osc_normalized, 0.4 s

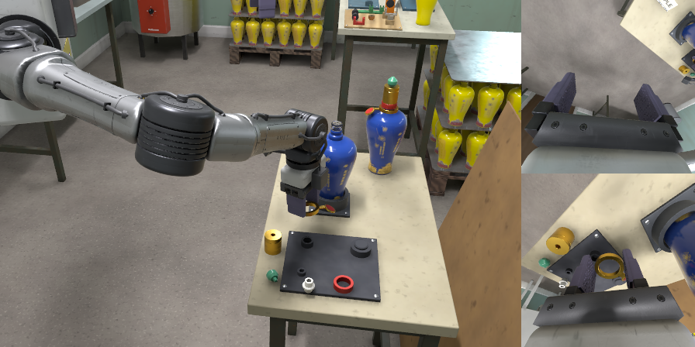R 549 -337 85, 5 1 -100, 74 67 5, 44. L 557 89 379, 0 0 -100, 0 -100 0, 94. Camera 258 -1183 724, 19 82 -54, 97 -23 0

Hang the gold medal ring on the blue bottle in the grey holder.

[-0.001, -0.001, 0.224, -0.024, 0.019, 0.455, 0.17, 0.000, 0.000, 0.000, 0.000, 0.000, 0.000, -1.00]
